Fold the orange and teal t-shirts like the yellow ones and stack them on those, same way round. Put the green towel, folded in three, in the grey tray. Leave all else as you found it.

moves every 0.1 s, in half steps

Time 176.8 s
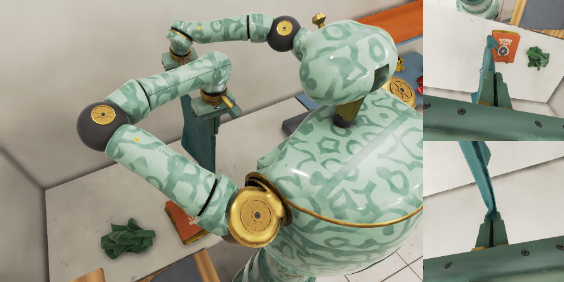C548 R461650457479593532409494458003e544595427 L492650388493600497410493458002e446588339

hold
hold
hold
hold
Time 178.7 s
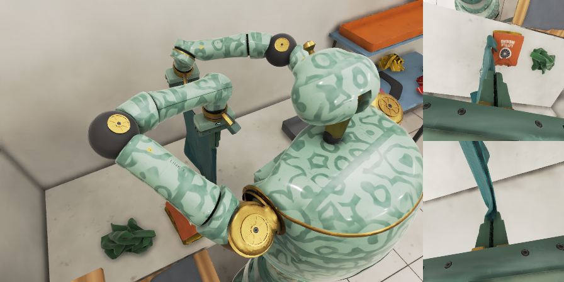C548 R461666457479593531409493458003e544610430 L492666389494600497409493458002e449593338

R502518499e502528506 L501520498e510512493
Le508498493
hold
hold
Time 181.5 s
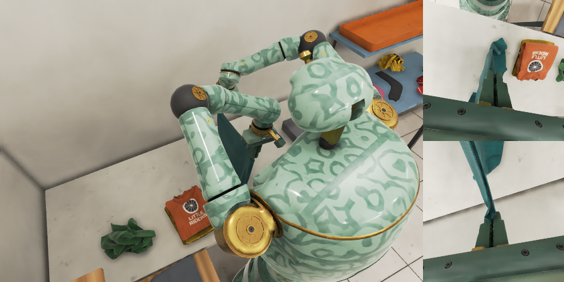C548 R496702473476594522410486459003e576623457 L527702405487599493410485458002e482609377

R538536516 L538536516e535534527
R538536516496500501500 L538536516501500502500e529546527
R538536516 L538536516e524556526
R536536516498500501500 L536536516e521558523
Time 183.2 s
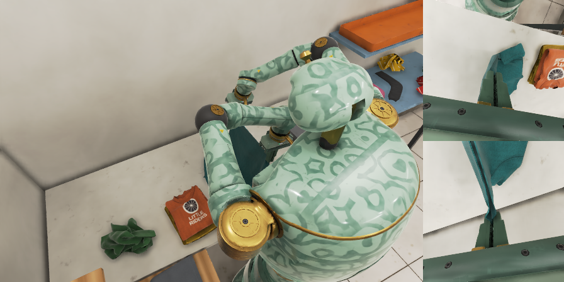C548 R511718481475595517410483459003e589631462 L543718412485599493410484459002e492634386

hold
hold
hold
hold
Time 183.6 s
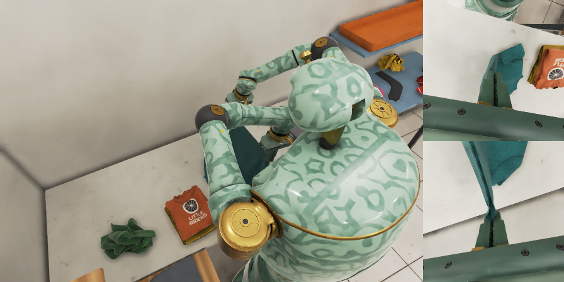C548 R511718481475595517410483459003e589631462 L543718412485599493410484459002e492634386

hold
hold
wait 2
R499498498500498500500 L499500498
R495498497 L495500497 B500499499
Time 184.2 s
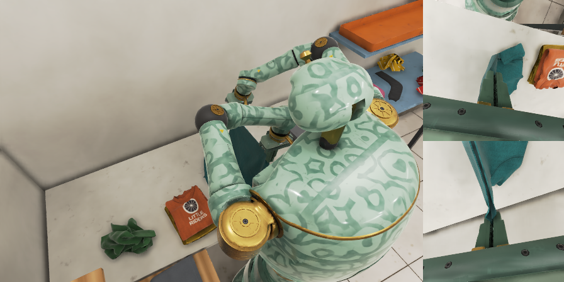C548 R511718481475595517411484458003e589631462 L543718412485599493410484459002e492634386

R488498495 L491500497500498500500 B499497498
R483500492 L486498496 B498495496
R477500492500498500500 L483498492 B497493494
R472498490500496500500 L479498492501498502500 B497492493
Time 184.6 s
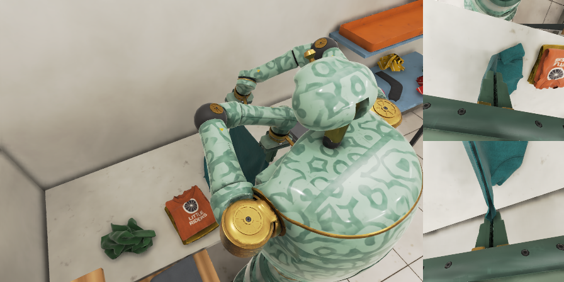C548 R511718481475595517410484459003e589632462 L543718412485599493410484459002e492634387

R464498486 L472500491501496502500 B496491492
R458498485501496502500 L468500491500496500500 B496489491
R454498485501496502500 L465498487498496501500 B495487490
R453500483500496500500 L463498488498496501500 B495487490
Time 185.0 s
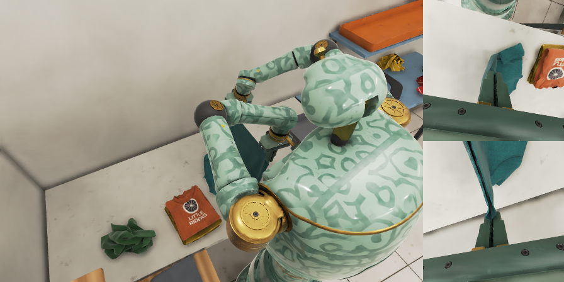C548 R511718481475595517410484459003e589633461 L543718412485599493410483459002e492632389

R451500481500496500500 L461500487500494500500 B495486489
R446498479500494500500 L458500483500494500500 B494485488
R444498479501494502500 L456498484 B494485487
R446498480501496502500 L458498485498496501500 B494485488
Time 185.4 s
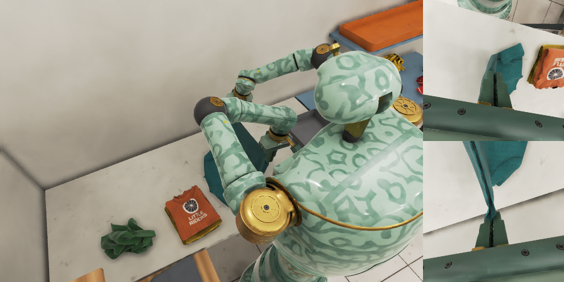C548 R511718481475595517411483458003e590636459 L543718412485599493410484459002e492631390

R444498481501496502500 L458498485500494500500 B494485488
R444498479500494500500 L456500486501494502500 B494485488
R448500480 L458500485501494502500 B495486488
R451498481500496500500 L461500487 B495486489
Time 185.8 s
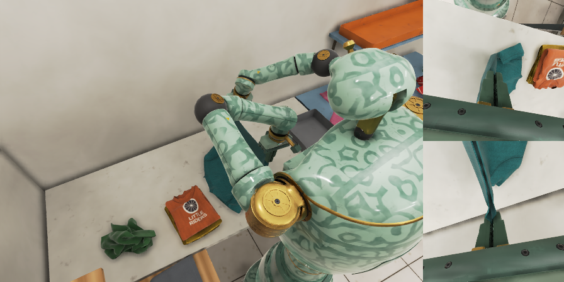C548 R510718481475595516410484459003e590639455 L542718412485599493411483458002e492629391

R453498483501496502500 L465498487500496500500 B495487489
R458500485501496502500 L467498489 B495488490
R462498486502496499500 L470500490498496501500 B496490491
R469498488 L474500491 B497492493
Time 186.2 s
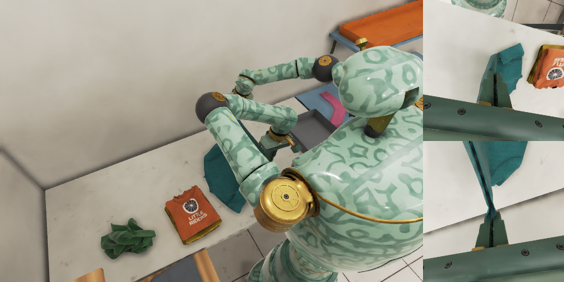C548 R511718480475595517411484458003e590642451 L543718412485599492411483458002e493628392

R472500490500498500500 L479498492500498500500e480502489 B497493494
R479500494 L484498494e483502491 B498494496
R486498494501498502500 L490500495500498500500e488502493 B499496497
hold
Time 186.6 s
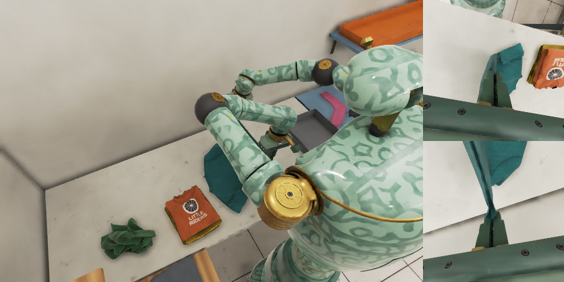C548 R511718480474595517411483458003e590644448 L542718412485599493411483458002e492628391

hold
hold
hold
hold
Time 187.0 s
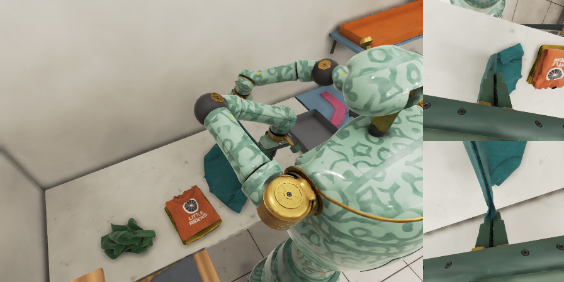C548 R510718480474595517411483458003e590644448 L542718412485599493411483458002e492629392

hold
hold
R499498498
hold
Re504502505 Le498502499
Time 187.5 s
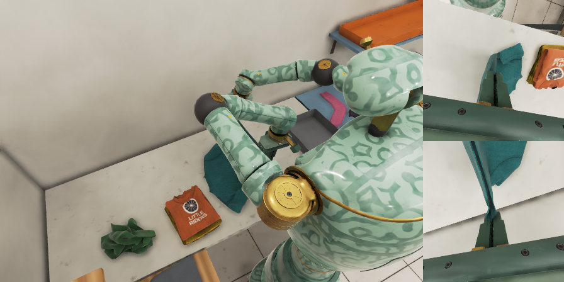C548 R510718480474595517411483458003e590644448 L542718412485599493411483458002e492629392

R500498500 L499498498
Re505504509 L499496498e497504497
R500494500e507504510 Le498504499
Re507510510 Le498508499
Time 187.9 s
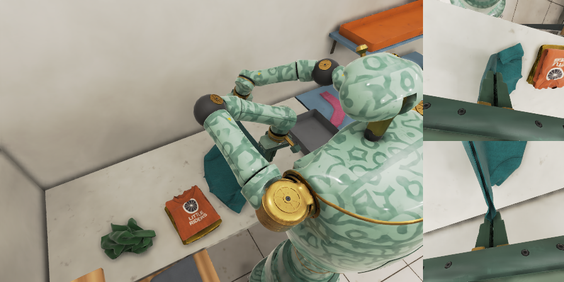C548 R510718480474595517411483458003e591645450 L542718412485599493411483458002e492630391

Re507506508 Le497506497
Re505510511 Le497510497
Re508512512 Le495512497
R500496500e507512510 Le496510495
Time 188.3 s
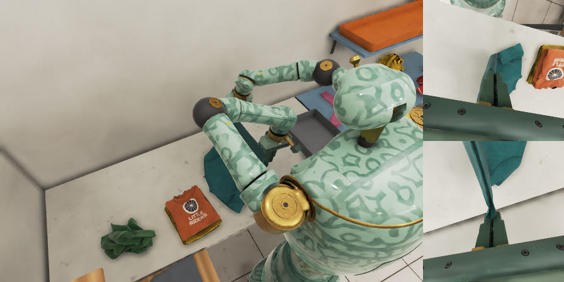C548 R510718480474595517411483458003e592647452 L542718412485599493411484458002e491632390

Re507512510 Le497510497
Re505512509 Le497510497
R499498498e504510507 Le497510497
Re504512507 Le497510497
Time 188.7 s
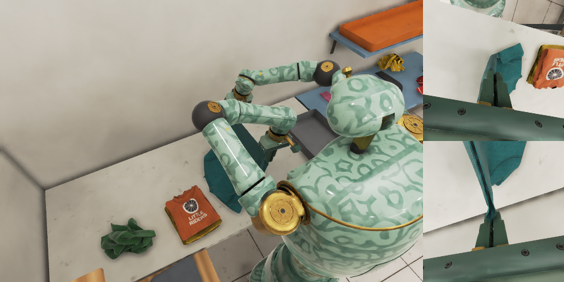C548 R510718480474595517411483458003e593649454 L542718412485599493411483458002e490634390

Re504510507 Le499510496
Re505514509 Le498512494
Re505516509 Le496514495
Re505514509 Le496514495
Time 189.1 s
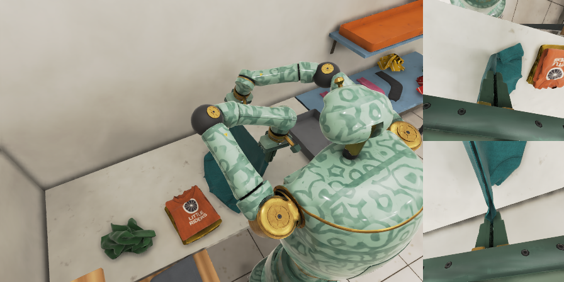C548 R510718480474595517411483458003e594652456 L542718412485599493411484458002e489637389

Re504514507 L501500498e499514496
Re504516507 Le499516496
Re504516507 L500500500e498514494
Re504514505 Le499512496
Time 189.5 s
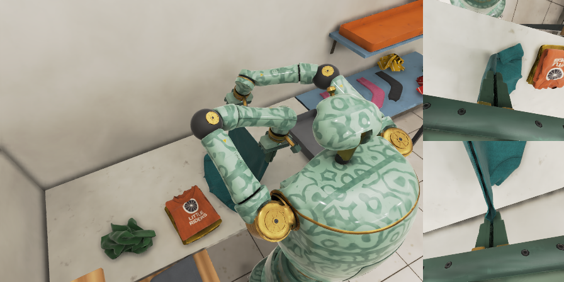C548 R510718480474595517411483458003e595655458 L542718412485599493411484458002e488640387

R499500498e501510504 L500500500e499510498
R499500498e501508504 Le499506498
L501502498
Re501504502 Le498506501
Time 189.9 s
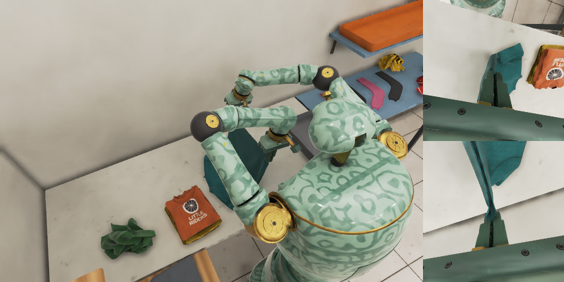C548 R510718480475595517411483458003e596657458 L542718412485599493411484458002e488641387

hold
hold
hold
hold
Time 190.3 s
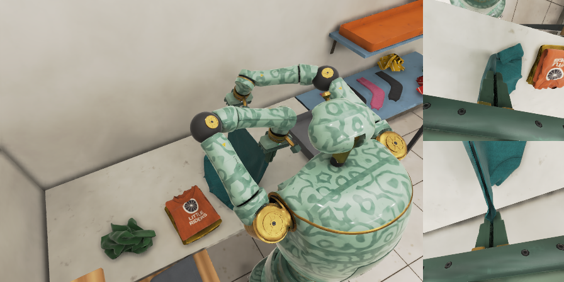C548 R510718480475595517411483458003e596657458 L542718412485599493411484458002e488642387

hold
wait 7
R504502501 L502502501
R509506502498500501500 L507506502
R514512506 L514512504
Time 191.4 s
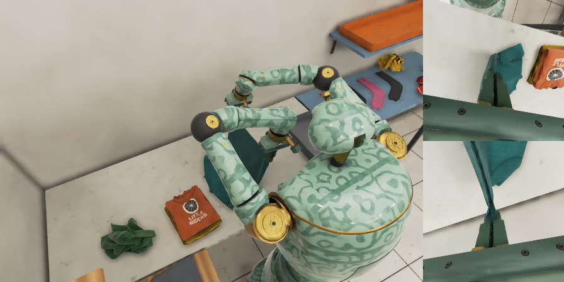C548 R511719481475595516411483458003e596658459 L543719412485599493411483458002e489642388

R521518508498500501500 L521518508
R528526510496500501500 L528526510
R533532513 L533530513
R536534514496500499500 L536534514
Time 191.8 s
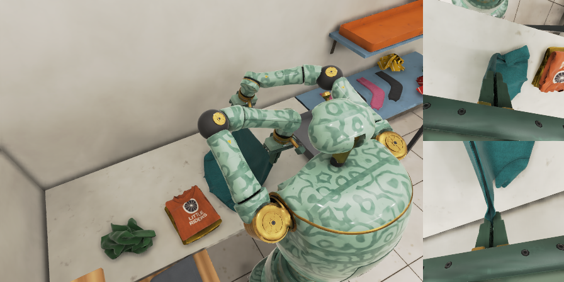C548 R516724483474595514411482459003e602660462 L548724415485599492411483458002e494645393

R536536514496500499500 L536536514
R536536514496500499500 L535536513
R535538513496500499500 L533536513
R533536513496500501500 L533536513501502502500
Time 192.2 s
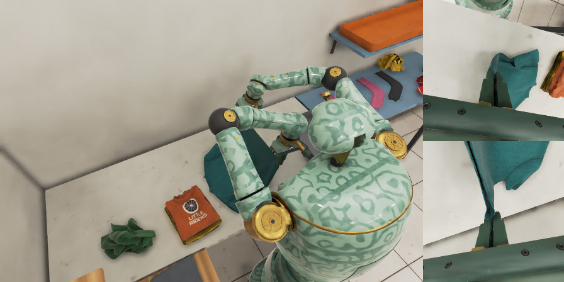C548 R524732486475596511411481459003e608664466 L556732418485599492411483458002e501650399

R533538513496498501500 L533538513
R536536514496498499500 L534538515
R533536513496500499500 L533536513
R531538514496500501500 L533538511
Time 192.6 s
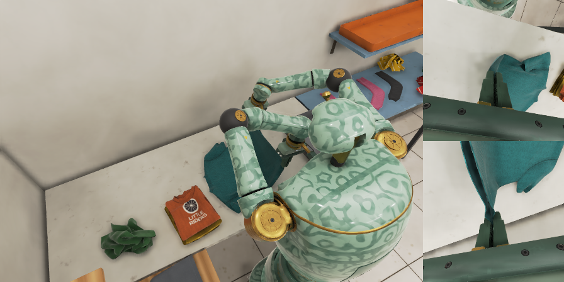C548 R531740489474596508411480459003e614669469 L563740421484598492411482459002e509656405

R531540514496500501500 L531540514e527540521
R531540514496500499500 L531540514e526540517
R531540514496500499500 L531540514
R531542512496500501500 L529540512
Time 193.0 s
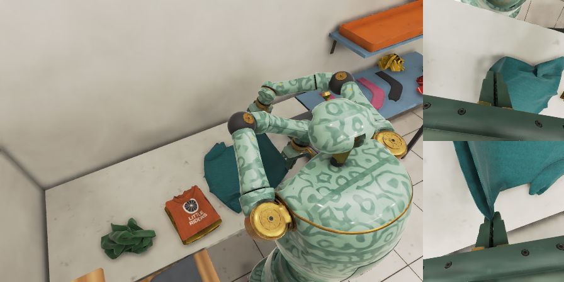C548 R538749492474597505411478459003e619674471 L569749424484598492411482459002e516664409

R531540512496498501500 L529540512e525546513
R531542512 L531540512e519560513
R529542512498500501500 L529540512e518566511
R527540513496500501500 L527540513e517564508
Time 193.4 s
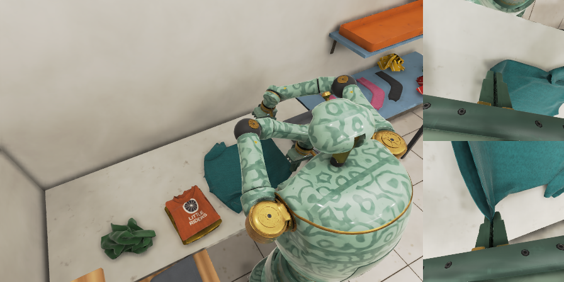C548 R544758495474596502412477459003e623679472 L576758427484598492411482459002e521675411

R526538511 L526540511e516560504
R521534508498500501500 L523534508e515556502
R519528507498500499500 L519526507e510550499
R512518505 L512518505e506540498
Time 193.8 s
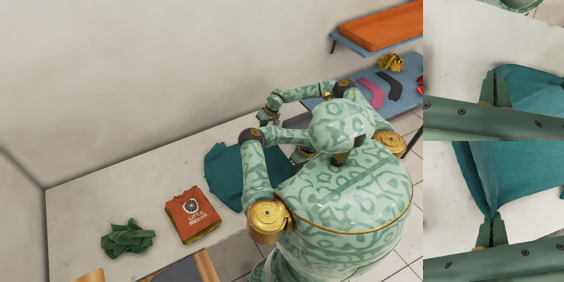C548 R549766498474596500412476460003e625684472 L580766429484598492411482459002e525688412

R507510502 L507510502e501526498
hold
hold
L499500498
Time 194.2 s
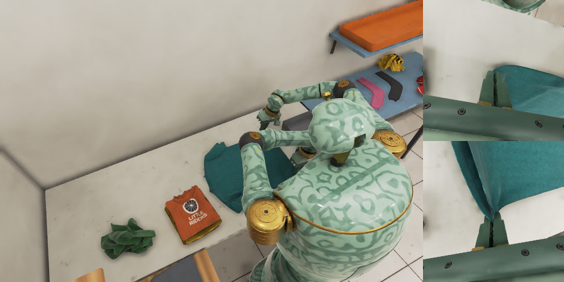C548 R550767498474597500412476460003e626685472 L581767430484598493411482459002e525691412

hold
hold
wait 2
B499494500
B498484500
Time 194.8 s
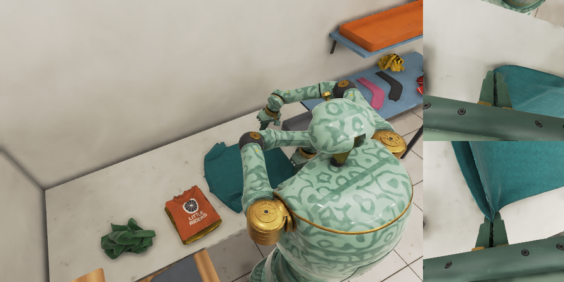C548 R550767498474597500412476460003e626685472 L582767430484598493411482459002e526691412

L504500501 B496474501
R507500502499500502500 B495469500
B496472500
B498482500
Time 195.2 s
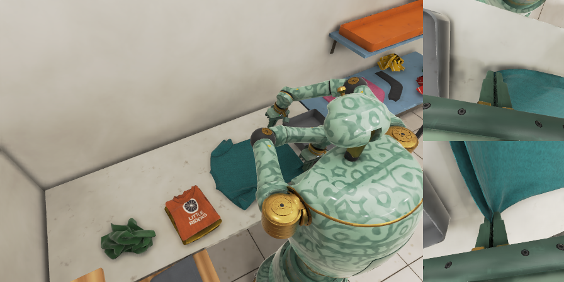C548 R562767503473596499412475460003e638685477 L594767434483598493411482459002e537691416

hold
hold
R497498497
hold
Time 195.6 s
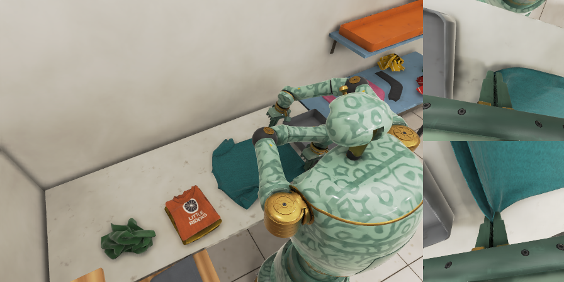C548 R562767503474596499412476459003e639685478 L594767435484598493411482459002e538691417

hold
hold
hold
hold
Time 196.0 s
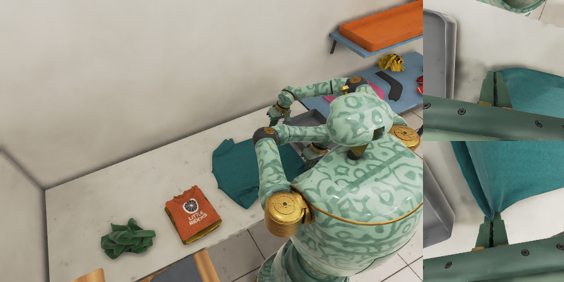C548 R563767503473596499412475460003e639685478 L594767435484598493411482459002e538691417

R502504499 L502504499
R502510499 L502512499
R502516499 L502520499
R502522499 L502524499
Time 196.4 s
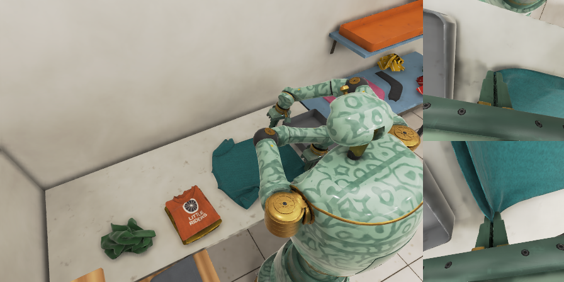C548 R563769503473596499412475460003e639687478 L595770435484598493411482459002e539693417

R502524499 L502524499
R502522499 L502524499e501530496
R502518501 L502520501e501530496
R502514501 L501516502e501520496
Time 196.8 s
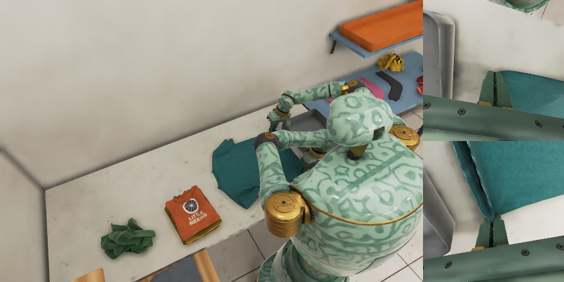C548 R564775503473596499412475460003e638690477 L595775435484598493411482459002e539698416

Le501508498
hold
R499500498
hold
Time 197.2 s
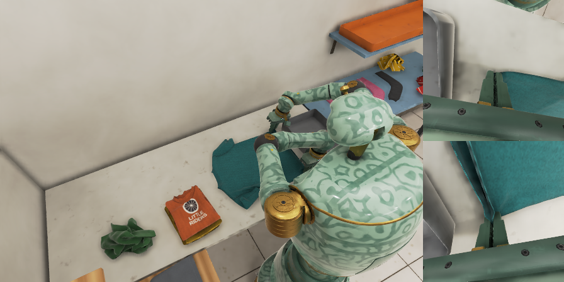C548 R564775504473596499412475460003e638690477 L595776435484598493411482459002e539700416

hold
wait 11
R500498500500500500510 L499500498500500500510
R500498500500500500504 L499500498500500500504e498508499
R502498499500500500503 L500500500500500500510e497512497
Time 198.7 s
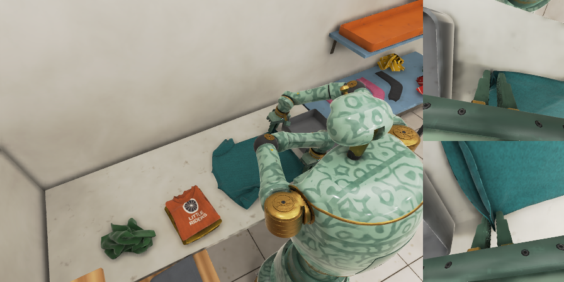C548 R564775504473596499412475460004e638690477 L595776435484598493411482459008e539700415

L502498499e499508498
R504496499500500500515 L502496499500500500514
R504494501 L501494498
R504492501500500500511 L499494498500500500511
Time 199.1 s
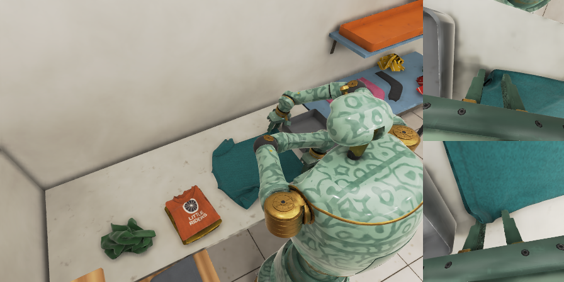C548 R564775504473596499412475460029e639690477 L595776435484598492411482459028e539701415

R502492501 L499492498
R502486499501500498500 L500486500501500498500
R502474499504500493500 L500474500503500495500
R502462501503500489500 L498464499504500493500
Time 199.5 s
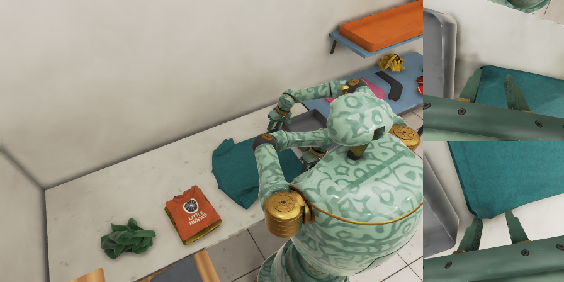C548 R565772504476597500411478459040e639687477 L595772435486599493410484459039e537699416

R502454499502500487500 L497454497504500493500
R502454499503500489500 L497454497503500495500
R502464499502500493500 L498464499501500496500
R502478499 L499478498
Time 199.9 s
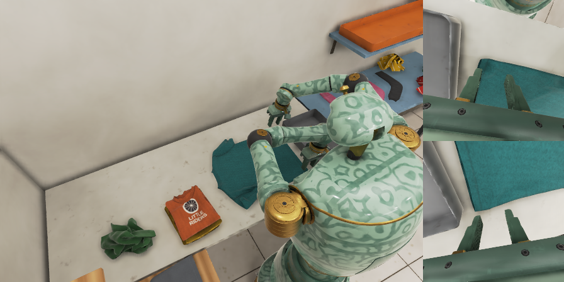C548 R565763504483599502410485459040e637681477 L594763435490599496410489459039e533693416

R500490500
hold
hold
hold
R501498498499500498500 L495498497500502500500
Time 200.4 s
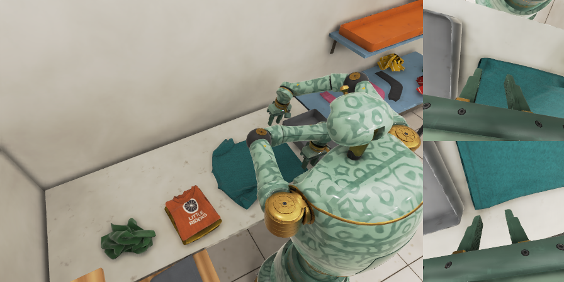C548 R565762504483599502410486459040e637680477 L594762435491599496410490459039e532692416

R501496498499502498500 L490496495500504500500
R501494498499506498500 L481492491502508499500
R503494497499510498500 L471490488501514498500
R505492496499514496500 L462488484499518498500
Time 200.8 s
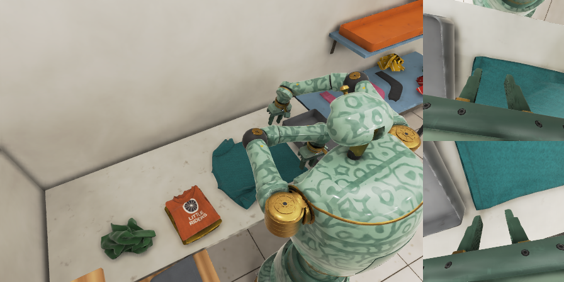C548 R566761504485599502408487463040e636679477 L590761433491600497407491464039e527692416

R507490494498516494500 L455486482499520498500
R507490489498516494500 L453486481501522496500e441504484
R509490487498516494500 L452486479501524496500e438506481
R510492485498518494500 L452488479499524498500e442502480
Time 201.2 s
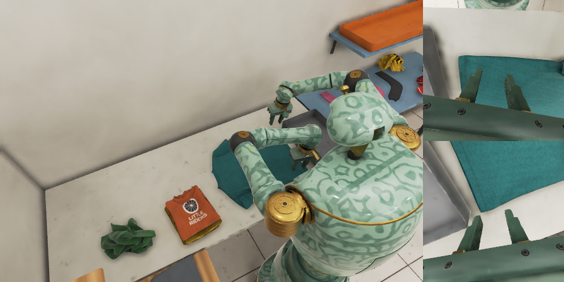C548 R567759502489599502404490474040e636677477 L580758429494600498402494480039e515692413

R511492482498518494500 L450488479499524498500e446500479
R511492482498518494500 L452488479499524498500e445502475
R513494480498518494497 L452490479499524498500
R512494478498518494500 L454492480499524498500
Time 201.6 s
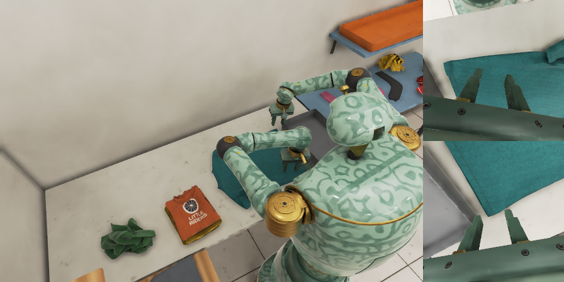C548 R570758499494600503401494488037e637674477 L570756425496600500400496498039e503692407

R512496478496516495500 L454494480499524496500
R512496476496516495500 L456494480499522496500
R511496474498518494500 L456496480501522498500
R513498473498518494500 L456496480501524498500
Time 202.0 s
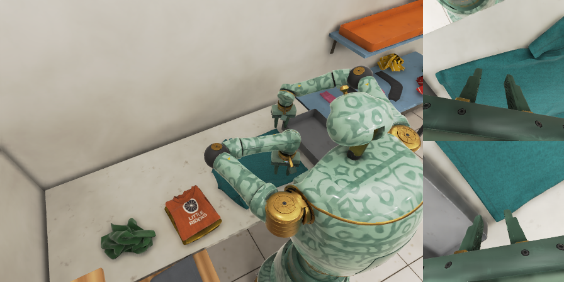C548 R572757494498600501400498499037e638672477 L561755421498600500401498513039e492693400

R513498473498518494500 L458498479499524498500
R513498473497524497500 L459500481499526498500e461516461
R514500469498532501500 L459500481500528500500e463516461
R515502466500536500500 L461500480501530502500e468512462
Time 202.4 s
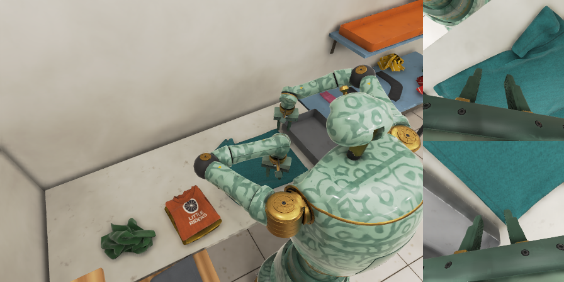C548 R575757488500600500402500519037e640671477 L551755417501600501406500535039e483696391

R516500462500536500500 L461500480501530502500
R517502459500536500500 L460502478498530501500
R518504455500536500500 L461504480498530501500
R519504453500536500500 L461504482501530502500
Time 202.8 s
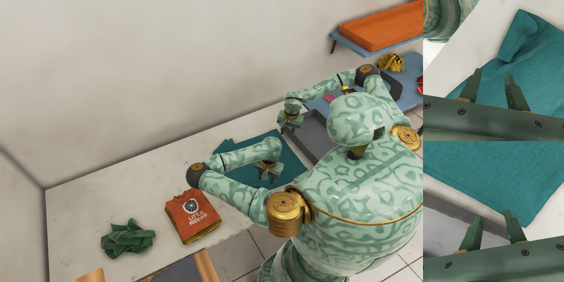C548 R579758479500600501411500545037e644671477 L543755412500600500417500555039e477698382

R519504451500536500500 L463504482501528502500
R520504448500536500500 L463504480500528500500
R521506446500536500497 L463506480500530500500
R523508443500536500500 L465508481500530500500
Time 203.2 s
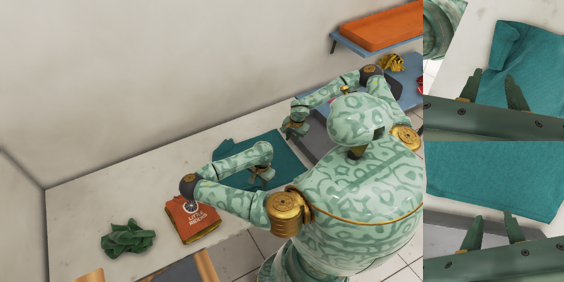C548 R583759468500600501426499567034e648671477 L534756408500600501431500572039e471700372

R524508439498536499500e506504500 L465508481501530502500
R524508439498536499500 L465508481501530502500
R522508441500534500500 L468508482500528500500
R520508448500530500500 L475508485498524501500
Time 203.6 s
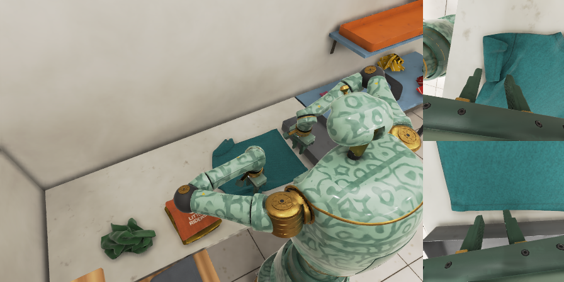C548 R588761455500600500446500584034e649673477 L527758404500600501448500586039e468702362

R517506458500524500500 L480508487501518502500
R512504469500516500500 L485506492501512502500
R507502481500510500500 L492502494500508500500
L497500497
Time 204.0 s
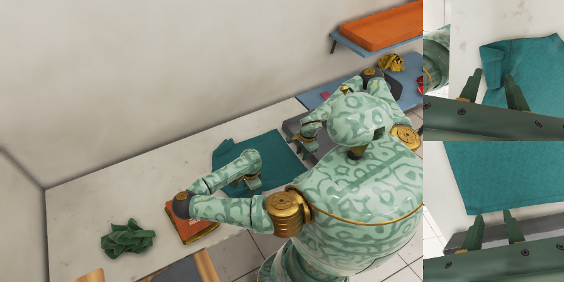C548 R591762449500600501458499591034e649675477 L524759402500600500458500591039e467702358

R501500498
hold
hold
R501500498 L500500500500498500500
L500500500500494500500e502508499
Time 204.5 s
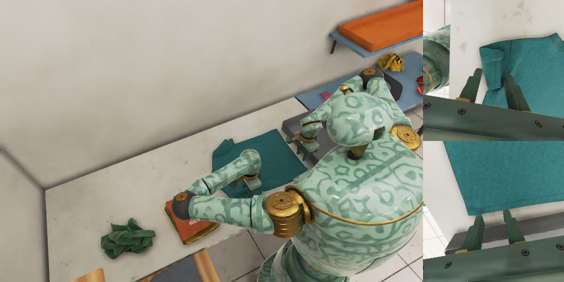C548 R591762448500600501458500591034e649675477 L523760402500600500457500590039e467702358

R503500495 L498502499500486500500
R502500493 L498502499500478500500
R503502491 L498502499500472500500
R503504489 L498504499500468500500
